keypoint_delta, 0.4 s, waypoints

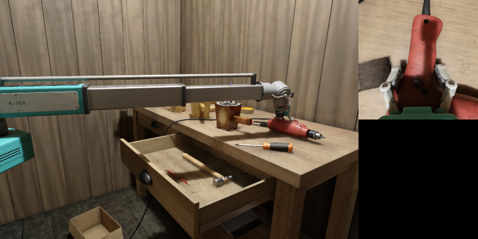R 503 293 1071, 38 83 42, 73 1 -68, 53. Camera 488, 0 25 97, 100 0 0

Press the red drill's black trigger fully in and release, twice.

R502502499507501491493500505
